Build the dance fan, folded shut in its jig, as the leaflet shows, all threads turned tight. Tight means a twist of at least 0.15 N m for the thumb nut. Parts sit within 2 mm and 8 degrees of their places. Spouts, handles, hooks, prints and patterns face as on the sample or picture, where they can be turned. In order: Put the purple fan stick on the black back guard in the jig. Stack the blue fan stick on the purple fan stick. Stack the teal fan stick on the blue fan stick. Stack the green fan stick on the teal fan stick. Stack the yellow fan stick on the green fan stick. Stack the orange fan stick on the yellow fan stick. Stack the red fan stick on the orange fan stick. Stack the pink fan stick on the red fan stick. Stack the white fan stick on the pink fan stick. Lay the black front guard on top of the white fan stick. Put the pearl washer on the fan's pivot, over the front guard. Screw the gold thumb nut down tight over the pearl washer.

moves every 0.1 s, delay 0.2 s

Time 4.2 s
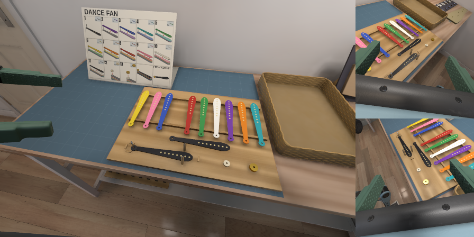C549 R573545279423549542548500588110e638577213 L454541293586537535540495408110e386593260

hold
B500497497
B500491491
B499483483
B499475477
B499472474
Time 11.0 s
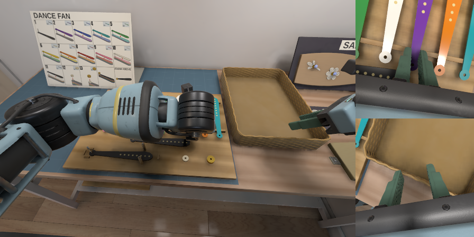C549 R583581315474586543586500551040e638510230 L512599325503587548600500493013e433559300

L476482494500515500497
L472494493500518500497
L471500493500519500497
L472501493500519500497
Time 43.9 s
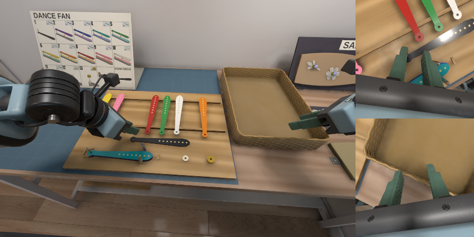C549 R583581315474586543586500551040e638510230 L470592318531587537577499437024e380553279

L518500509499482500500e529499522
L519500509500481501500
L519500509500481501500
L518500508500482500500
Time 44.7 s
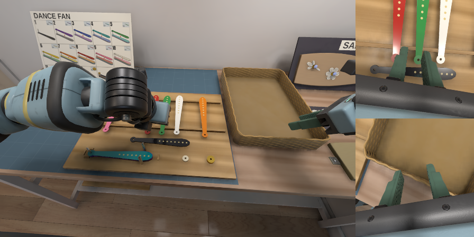C549 R583581315474586543586500551040e638510230 L486592326507588547599500487024e407555296

hold
L500500500
L500500500500500500500
L500501500
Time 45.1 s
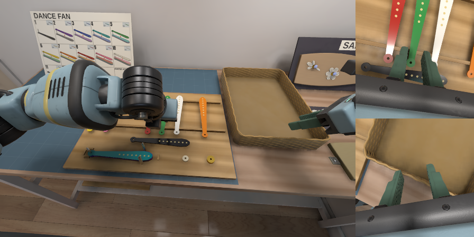C549 R583581315474586543586500551040e638510230 L488592327504588547600500493024e410555296

L500508500
L500516500
L500520499
L500520499
L500517500
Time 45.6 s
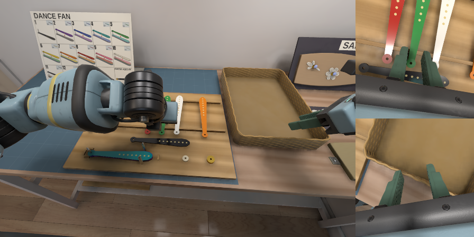C549 R583581315474586543586500551040e638510230 L488597327503588547600500493024e409558296

L500513500
L500506500
L500502500
hold
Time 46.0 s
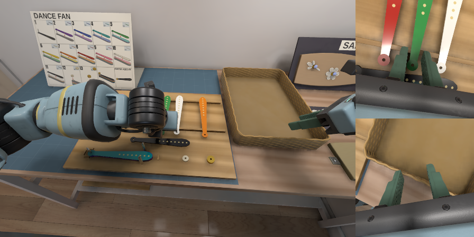C549 R583581315474586543586500551040e638510230 L488603326503588547600500493024e409561295

L500500500500500500496
hold
L500500500500500500496
hold
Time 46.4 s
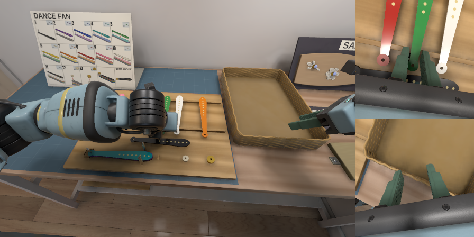C549 R583581315474586543586500551040e638510230 L488603326504588547600500493020e409561295

L500500500500500500496
hold
L500500500500500500497
hold
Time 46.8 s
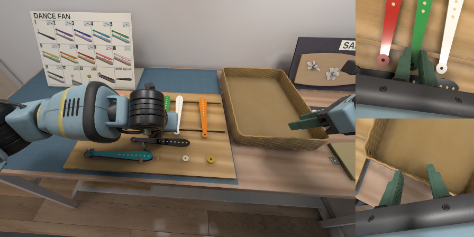C549 R583581315474586543586500551040e638510230 L488603326504588547600500493013e409561295

L500500500500500500497
L500500500500500500497
L500500500500500500497
L500500500500500500497
L500500500500500500497
L500493500500500500497
L500482500500500500497e500488503
L497474498500503500497e495483502
L490473495500509500497
L485481493500514500497
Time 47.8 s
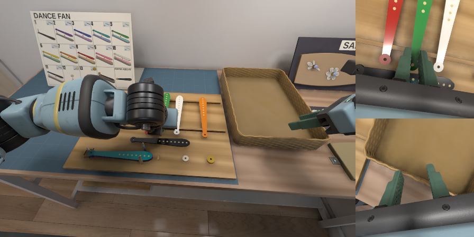C549 R583581315474586543586500551040e638510230 L487596326505588547600500491013e408557295

L482492492500517500497
L481499492500519500497
L481501491500519500497
L481501491500519500497
